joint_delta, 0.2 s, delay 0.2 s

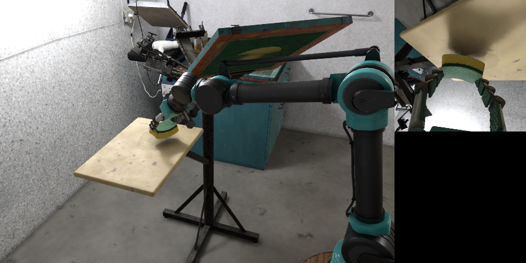R joints 9 12 103 -19 54 30, 923 -218 70, 54 -35 -76, 53 85 0, 77. Camera 383 749 667, 34 -80 -50, -93 -38 -2

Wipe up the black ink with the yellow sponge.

R538444517671462235499
